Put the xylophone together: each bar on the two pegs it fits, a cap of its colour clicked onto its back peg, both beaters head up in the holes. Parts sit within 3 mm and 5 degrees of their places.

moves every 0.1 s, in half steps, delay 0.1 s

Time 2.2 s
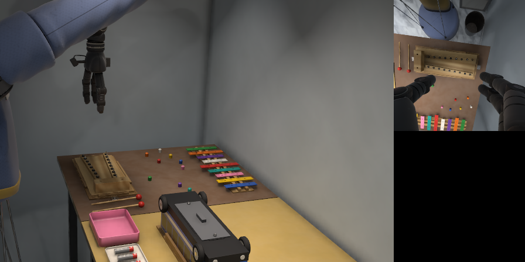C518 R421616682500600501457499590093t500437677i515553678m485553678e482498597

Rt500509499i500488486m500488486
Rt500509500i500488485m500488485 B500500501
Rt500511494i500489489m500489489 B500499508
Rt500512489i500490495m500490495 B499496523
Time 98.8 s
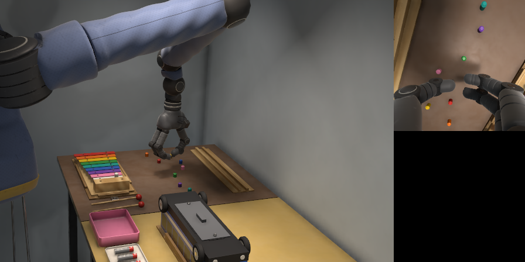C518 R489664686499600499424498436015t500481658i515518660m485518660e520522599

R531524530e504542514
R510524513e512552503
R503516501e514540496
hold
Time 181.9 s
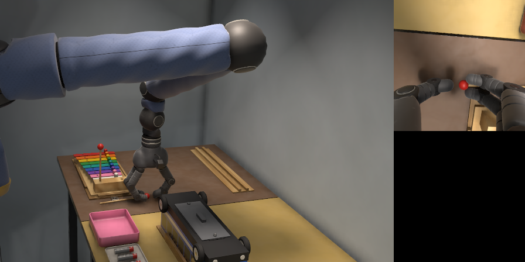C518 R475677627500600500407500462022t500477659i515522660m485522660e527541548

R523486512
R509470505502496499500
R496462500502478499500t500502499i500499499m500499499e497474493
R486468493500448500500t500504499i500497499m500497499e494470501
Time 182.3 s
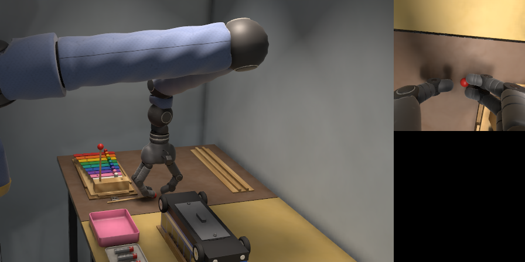C518 R480674629500600501408500460022t500477659i515522660m485522660e528539546

R481478491499426498500t500502500i500499500m500499500
R481488491500416500500t500502499i500498499m500498499
R479494492500412500500t500504499i500497499m500496499e496488506
R479494492500412500500t500505497i500496498m500496498e496484506
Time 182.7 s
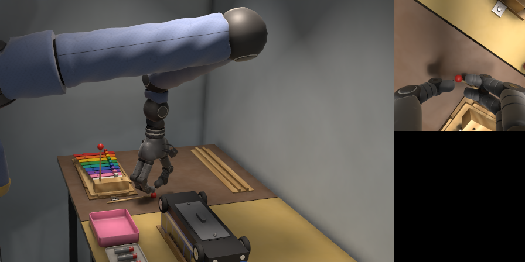C518 R476670627500600501442501418017t500480658i515520659m485520660e527534546

R479494492500412500500t500499501i500499501m500499501e493482510
R481494491498414501500
R481494493500422500500
R484494494500434500500
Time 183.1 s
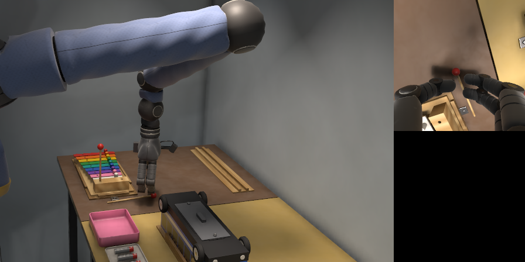C518 R473669626500600500503500400015t500481658i515518660m485518660e525530549

R487496495500450500500
R489496496500464500500
R492496497500480500500e504512494
R495498498500492500500
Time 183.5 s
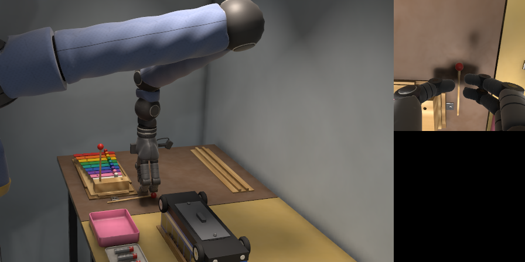C518 R471669625500600500536500407015t500480658i515518660m485518660e525529550

hold
hold
R498496501
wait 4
R496508500
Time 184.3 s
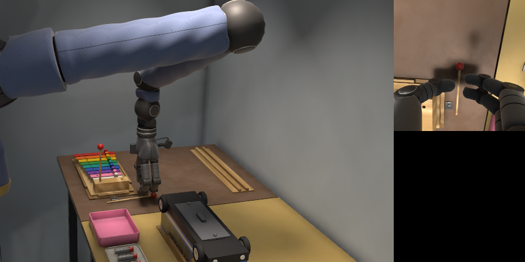C518 R470669625500600500537500407015t500480658i515518660m485518660e525530549

R494518501
R496526502500502500500
R496526502
R496524500
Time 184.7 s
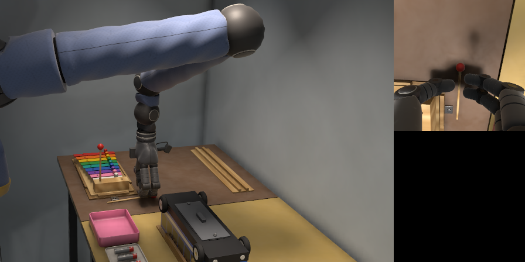C518 R470673625500600500537500407015t500480658i515518660m485518660e525532551

R497518499t500504500i500496500m500496500
Ri500495500m500495500
Rt500504500i500495500m500495500
R498498501t500504500i500495500m500495500
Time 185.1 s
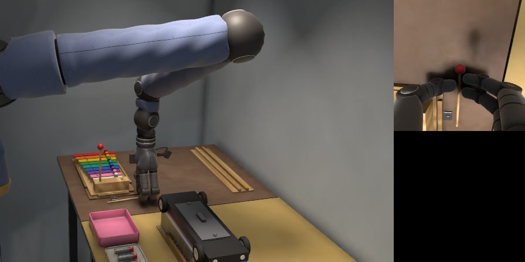C518 R470677625500600500536500407009t500483658i515515660m485515660e526536552

Ri500495500m500495500
Rt500503500i500495500m500495500
Rt500504500i500495500m500495500
Rt500500499i500500499m500499499
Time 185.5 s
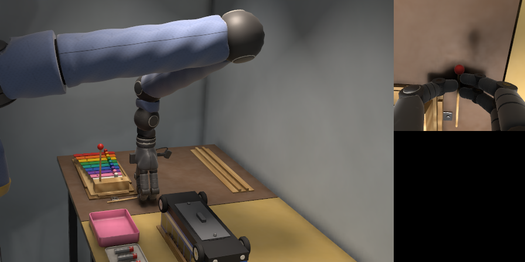C518 R470677625500600500537500407001t500486659i515510660m485510660e526536552

Rt500502498i500499498m500498498
hold
R497494499t500503499i500498499m500498499
R496480500498504501500i500498500
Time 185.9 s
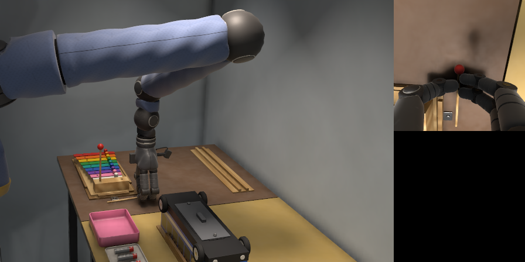C518 R470677625500600500537500407000t500487658i515509659m485509659e526536552

R496462500500510504500
R495448502498530514500t500503499i500498500m500497499
R495442502495552522500t500503498i500497499
R492446506490570531500t500504498m500496499e513504437
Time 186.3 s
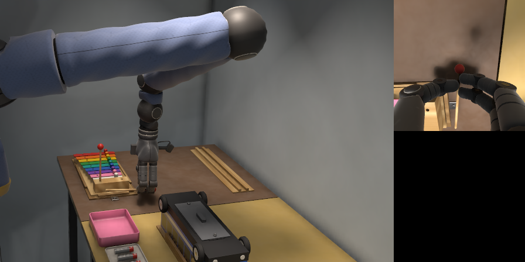C518 R469669625493600500522501402000t500488658i515509660m485509660e526533547

R490452507485578535500t500505497i500496498m500496498
R490456507479578536500
R490460507475578536500t500506496i500496498m500495497
R490462507468576536500e511532457
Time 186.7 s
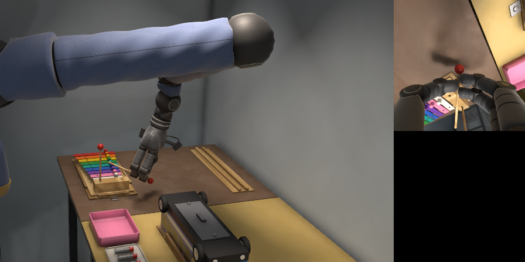C518 R467659626469595499468489406000t500488658i515508660m485508660e529536535

R489462505464574536500e509532463
R488462508459570536500e506536475
R487464506457568535500e504544476
R488466508450566536500e505544482
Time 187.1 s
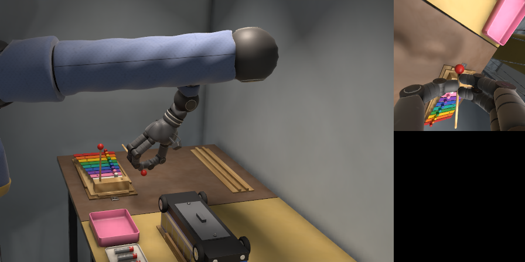C518 R465651628445583498433454441000t500488658i515508660m485508660e531542527

R487468506446562536500
R485472507443558535500
R485474507439554535500
R485476507435550536500
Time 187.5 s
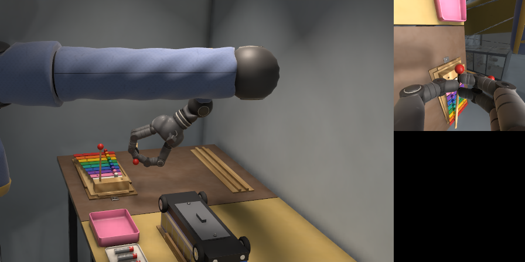C518 R462645629427569498432427490000t500488658i515508660m485508660e532551524

R484478507433546535500e503558501
R482478508428540535500e498556510
R482478508426536536500e497562508
R480482509424532535500e494570507
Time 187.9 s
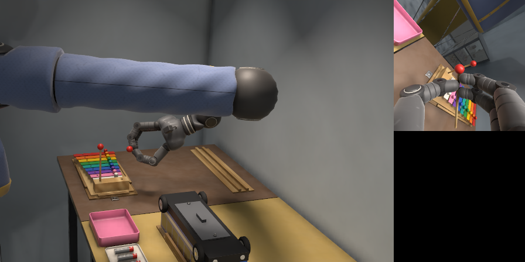C518 R459639631410544497462425555000t500488658i515508660m485508660e532562524

R479484507424526535500e492574506
R479486507424520535500
R482488508425516532500
R481490506435510527500
